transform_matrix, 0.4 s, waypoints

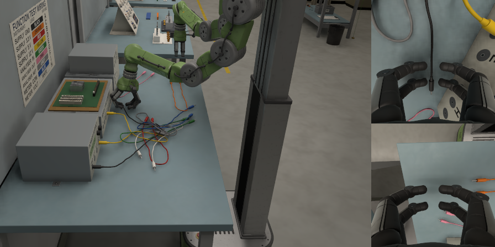R 250 -545 94, 0 0 -100, -1 100 0, 20, tips 18 -18 131, 18 18 130, -18 18 130, -18 -18 130. L 515 -60 10, 19 7 -98, 92 33 20, 21, tips 18 19 130, 18 -18 130, -18 -18 130, -18 18 130. Base. Camera 354 1445 781, -7 -87 -49, -100 5 5
right matrix: -1.000 -0.009 -0.003 0.250 -0.009 1.000 0.001 -0.545 0.003 0.001 -1.000 0.094; gripper: 0.020; thumb: 0.018 -0.018 0.131; index: 0.018 0.018 0.130; middle: -0.018 0.018 0.130; ring: -0.018 -0.018 0.130
left matrix: -0.343 0.920 0.192 0.515 0.940 0.335 0.073 -0.060 0.003 0.205 -0.979 0.010; gripper: 0.021; thumb: 0.018 0.019 0.130; index: 0.018 -0.018 0.130; middle: -0.018 -0.018 0.130; ring: -0.018 0.018 0.130
base: 0.000 0.000 0.000

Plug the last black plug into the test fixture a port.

right matrix: -1.000 0.000 -0.002 0.250 0.000 1.000 0.000 -0.544 0.002 0.000 -1.000 0.094
left matrix: -0.345 0.919 0.191 0.515 0.938 0.338 0.069 -0.060 -0.001 0.203 -0.979 -0.006; thumb: 0.018 0.018 0.130; index: 0.018 -0.019 0.130; middle: -0.018 -0.019 0.131; ring: -0.018 0.018 0.131
